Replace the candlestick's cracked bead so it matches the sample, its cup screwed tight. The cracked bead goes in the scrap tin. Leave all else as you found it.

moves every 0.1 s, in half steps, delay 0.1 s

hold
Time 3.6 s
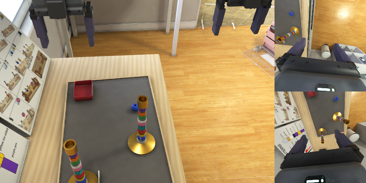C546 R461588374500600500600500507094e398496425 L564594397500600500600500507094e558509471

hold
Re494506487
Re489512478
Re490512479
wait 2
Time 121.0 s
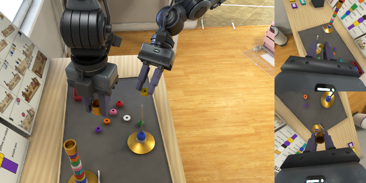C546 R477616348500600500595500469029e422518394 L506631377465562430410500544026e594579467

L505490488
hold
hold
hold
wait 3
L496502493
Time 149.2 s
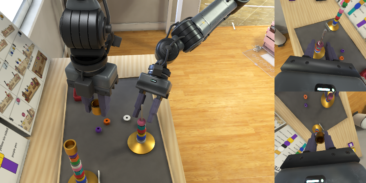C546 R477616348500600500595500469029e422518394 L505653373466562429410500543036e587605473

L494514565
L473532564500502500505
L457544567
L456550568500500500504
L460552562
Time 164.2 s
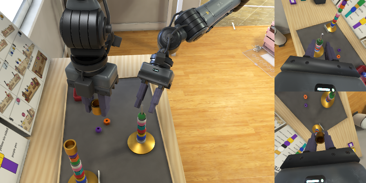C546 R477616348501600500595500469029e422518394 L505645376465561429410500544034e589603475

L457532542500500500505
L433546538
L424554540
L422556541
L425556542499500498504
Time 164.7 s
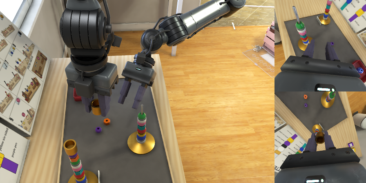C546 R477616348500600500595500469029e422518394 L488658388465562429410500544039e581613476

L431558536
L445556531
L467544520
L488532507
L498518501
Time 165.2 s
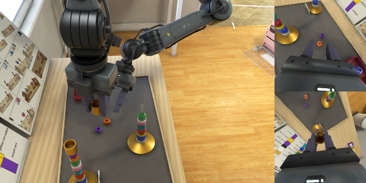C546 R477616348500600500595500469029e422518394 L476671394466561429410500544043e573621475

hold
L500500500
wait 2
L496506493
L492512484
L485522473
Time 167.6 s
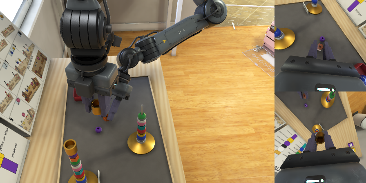C546 R477616348500600500595500469029e422518394 L473670388466561429410500544022e570621472

L537418485
L551424480
L562430477
L563432476
L563434476
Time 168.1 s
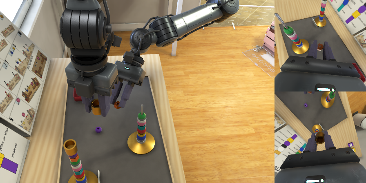C546 R477616348500600500595500469029e422518394 L487649383466561429410500544022e580612472

L563434476
L563434476
L559440477
L549448480
L535464486
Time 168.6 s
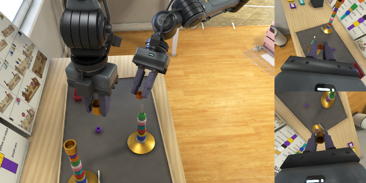C546 R477616348500600500595500469029e422518394 L503632377466561429410500544022e588602472

L521478490
L509490495
hold
hold
hold
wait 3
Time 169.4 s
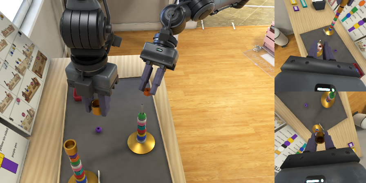C546 R477616348500600500595500469029e422518394 L506629375466561429410500544022e589600472

L496502493
L493502485
L487502475
L483504467
L486506470
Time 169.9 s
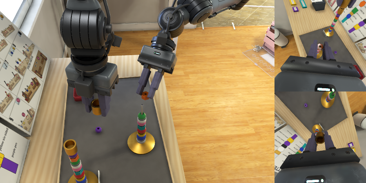C546 R477616348500600500595500469029e422518394 L504630370466562429410500544022e586600468

L490504482
L496508493
L500514497
L500520500
L500524500
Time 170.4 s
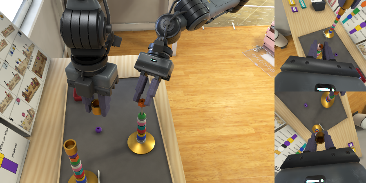C546 R477616348500600500595500469029e422518394 L502633368466561429410500544022e584601467

L500532500
L500538500
L500532500
L501520502501500502511
L501508502
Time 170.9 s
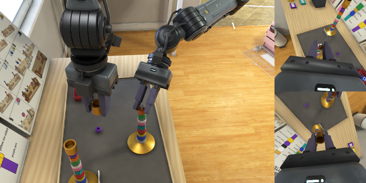C546 R477616348500600500595500469029e422518394 L502641368465562429410500544022e583605469

L500502500
hold
hold
hold
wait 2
L505496509
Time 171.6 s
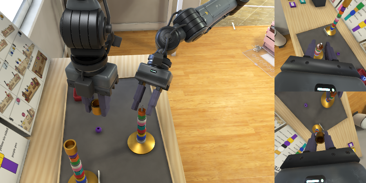C546 R477616348500600500595500469029e422518394 L503642368465562429410499544033e583605469

L510494521
L517494536
L516498547500500500503
L500516544
L480536535500500500505
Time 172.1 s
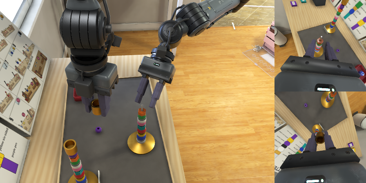C546 R477616348501600500595500469029e422518394 L506641376465562429410500544033e588605476

L462554529
L452568530500500500503
L449574530
L451574528
L458570525
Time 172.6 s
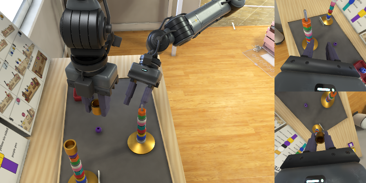C546 R477616348500600500595500469029e422518394 L494658385465562429410500544041e582616479

L468566521
L482548513
L495530504
L500514500
hold
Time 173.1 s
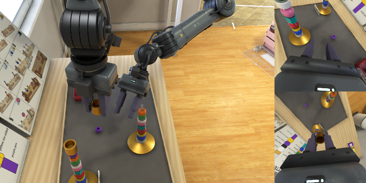C546 R477616348500600500595500469029e422518394 L488671388466562429410500544041e578620481

hold
hold
hold
L490498498
L478500495
L458500493
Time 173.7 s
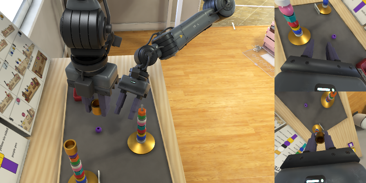C546 R477616348500600500595500469029e422518394 L487671388465562429410500544041e576621480

L444500492
L437500490
L437500490
L454500492
L473498496
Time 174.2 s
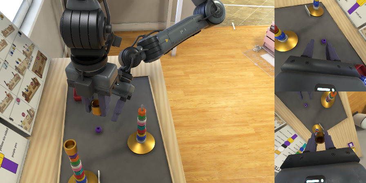C546 R477616348500600500595500469029e422518394 L471671386465562429410500544041e565624473

L490500501
hold
L500500500
hold
hold
L496506493
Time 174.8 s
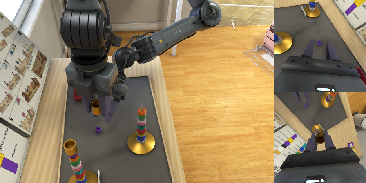C546 R477616348500600500595500469029e422518394 L469671386465562429410500544041e564625472

L493514482
L488522473
L484528469499500498490
L489528478
L495522491
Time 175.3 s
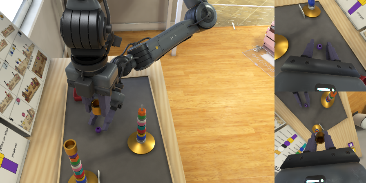C546 R477616348500600500595500469029e422518394 L466677379466562429410501544040e558625469

hold
L501504502
hold
L500500500500500500482
hold
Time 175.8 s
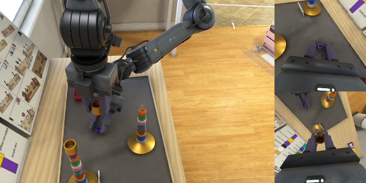C546 R477616348500600500595500469029e422518394 L466679379466562429410501544020e558625469

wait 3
L500500500500500500490
hold
hold
L500488500
L500474500
L503452497
L509432498e517492502
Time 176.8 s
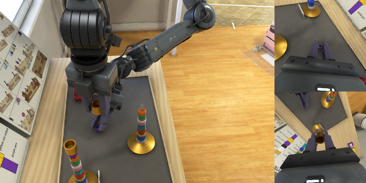C546 R477616348500600500595500469029e422518394 L466675379466562429410501544020e559624468

L526420497
L546420496501500502500
L563424494
L572432492
L575436492
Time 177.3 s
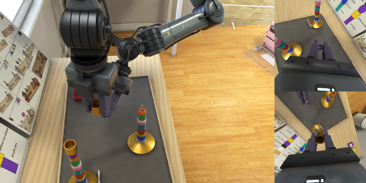C546 R477616348500600500595500469029e422518394 L478654378466561429410500544020e570620471

L575436492
L575436492
L575436492
L567440493
L559450495
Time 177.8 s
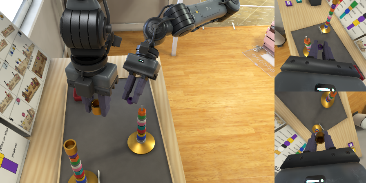C546 R477616348500600500595500469029e422518394 L498636376466561429410500544020e582611473

L543464495
L526478497
L512490498
hold
hold
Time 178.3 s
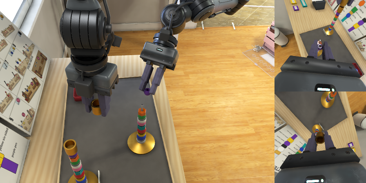C546 R477616348500600500595500469029e422518394 L506629376465562429410500544020e585607474

hold
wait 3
L496500493
L492502484
L485504473
L485504466
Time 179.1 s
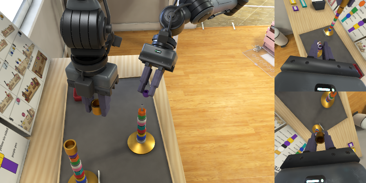C546 R477616348500600500595500469029e422518394 L505630372465562429410500544020e583607471

L487502472
L492504481
L495510491
L500516497
L500524500
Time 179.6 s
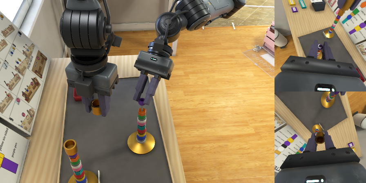C546 R477616348500600500595500469029e422518394 L502632368466562429410500544020e580608468

L500528500
L500526500
L501520502500500500512
hold
L500502500
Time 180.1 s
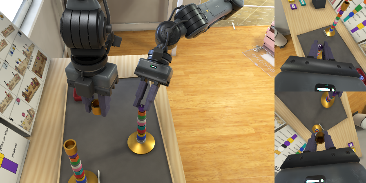C546 R477616348500600500595500469029e422518394 L502638368466562429410500544021e580610470

hold
hold
hold
R509502508 L505498509
R521502516 L511496522e511508519
R540506532 L518496537
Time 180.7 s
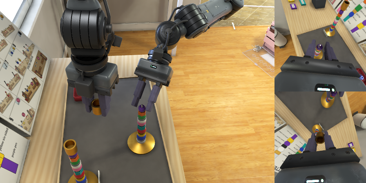C546 R478617349500600500595500469029e423518394 L503638369466562429410500544032e581611472

R555510548 L522502545500500500508
R569510557 L518526534
R574512561 L511554519500500500517
R569512557 L503580510
R561512551 L501592507500500500521
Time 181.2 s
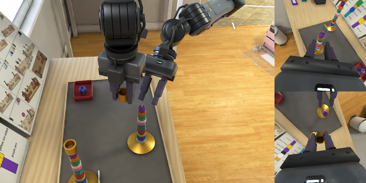C546 R496619363500600500595500469029e434519395 L507645377466562429410500544043e585615482

R539514535 L502592506
R523514518500498500500 L504582505498500501503
R508510506 L503558503
L501536502
L500516500
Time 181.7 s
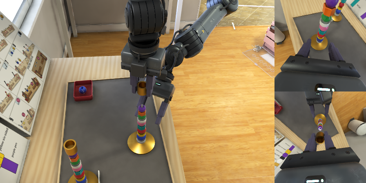C546 R503623370500600500595500469029e438521395 L508666379465561429410500544060e582620487

hold
hold
hold
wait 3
R500508500 L495506491
R500518500 L489512478
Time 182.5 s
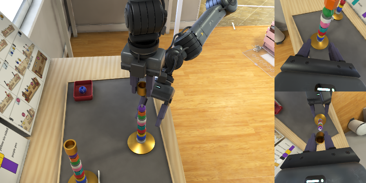C546 R503623370500600500595500469029e438521395 L508668379465561429410500544060e581621487

R499524498 L481522461
R500526497 L476530450
R499526498 L478532458
R500524500 L487530475
R501520502 L497526490
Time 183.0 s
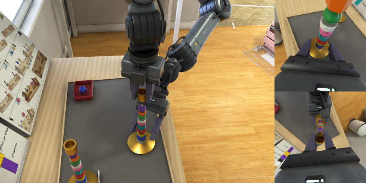C546 R503630369500600500595500469029e440525393 L503675368465561429410500544060e573623478

R500516500 L500520497
R499508498 L500516500
R500502500 L498518501
L501520504
L502520509503500497500
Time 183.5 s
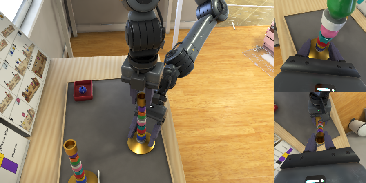C546 R503632369500600500595500469029e440527393 L502677366465560428410499544060e572624478

hold
hold
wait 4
R498500504
hold
hold
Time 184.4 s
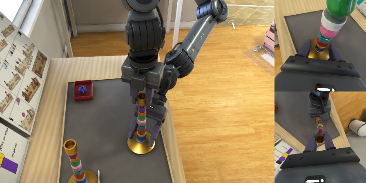C546 R503633369500600500595500469029e440527393 L502677366465560428410500544060e572624478

hold
R501504502
R501510502
R500512503
R500510503
R500508503
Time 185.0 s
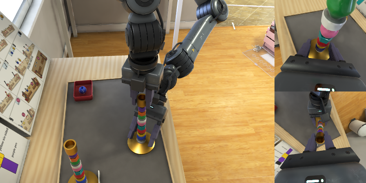C546 R503634370500600500595500469029e440528393 L502677367465560428410500544060e572624478

hold
hold
R498504501500516500500
R498506501500536500500
R498506501500568500500
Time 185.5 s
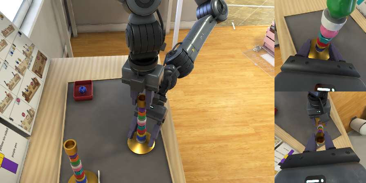C546 R503634370500600500591500458029e440529392 L502677366465560428410500544060e572624478

R498506501500596500500
R498506501500606500500
R498506501500608500500
R498506501500610500500
R498506501500610500500
